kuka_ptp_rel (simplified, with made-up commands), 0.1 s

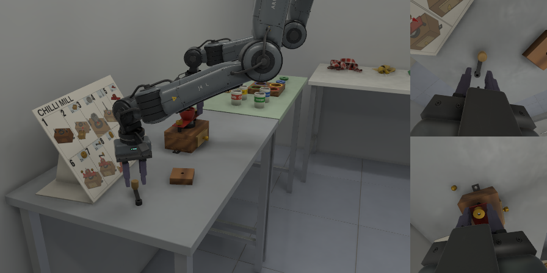R joints 6 -4 -26 75 7 -82 115, 419 -55 111, 0 1 -100, -100 8 0, 38. L joints -2 9 25 72 -30 -72 -44, 364 436 62, 0 0 -100, -74 -68 0, 34. Torso joints 742. Base. Camera -202 1199 581, 38 -84 -38, -91 -42 0

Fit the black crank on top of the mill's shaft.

R: PTP_REL {A1 -0.11, A2 0.09, A3 -0.06, A4 0.73, A5 0.09, A6 -0.60, A7 0.00}
L: PTP_REL {A1 0.09, A2 0.20, A3 -0.32, A4 -0.60, A5 0.28, A6 0.49, A7 -0.03}
